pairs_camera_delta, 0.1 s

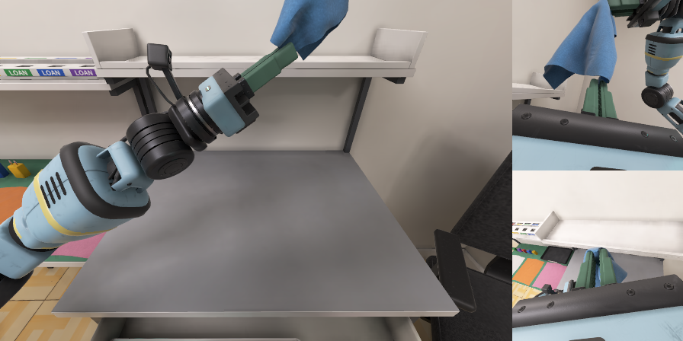R 102 -316 185, -35 -11 93, 92 -22 32, 9. L 37 -151 275, 82 -57 -10, 28 54 -80, 2. Base. Head 0 36. Camera 542, 0 -81 -59

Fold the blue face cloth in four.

R: position x=+8 y=+4 z=+1 rotation rx=+0.2 ry=-0.8 rz=-0.6 grip=-4 | L: position x=-3 y=-4 z=-2 rotation rx=-1.0 ry=-7.0 rz=+1.1 grip=-2 | head pan=-0.1 tilt=+0.1
